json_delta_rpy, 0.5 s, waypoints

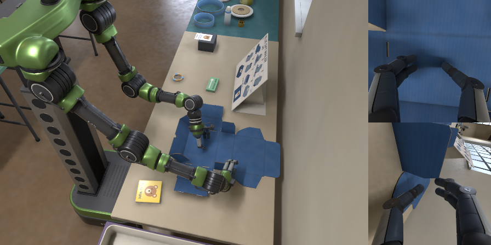R 759 -137 68, 33 89 -31, -19 39 90, 21, tips 0 -20 145, 12 18 146, -12 18 146. L 606 18 23, 34 6 -94, -6 -99 -9, 49, tips 0 34 145, 12 -33 147, -12 -33 147. Base. Camera 672 -911 1243, -12 64 -75, 99 17 -1

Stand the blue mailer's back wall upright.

{"right": {"position": {"x": -18.1, "y": 24.5, "z": 0.8}, "rotation": {"roll": -0.1, "pitch": -1.0, "yaw": -0.4}, "thumb": {"thumb_x": 0.0, "thumb_y": -0.2, "thumb_z": 0.1}, "index": {"index_x": 0.0, "index_y": 0.1, "index_z": 0.0}, "middle": {"middle_x": 0.0, "middle_y": 0.1, "middle_z": 0.0}}, "left": {"position": {"x": -2.4, "y": 1.0, "z": -11.6}, "rotation": {"roll": 1.3, "pitch": 0.7, "yaw": -0.1}, "grip": 0.48, "thumb": {"thumb_x": 0.0, "thumb_y": 11.0, "thumb_z": 2.0}, "index": {"index_x": 0.0, "index_y": -0.3, "index_z": 0.0}, "middle": {"middle_x": 0.0, "middle_y": -0.3, "middle_z": 0.0}}, "base": {"forward": 0.0, "left": 0.2, "turn_left": 0.0}}
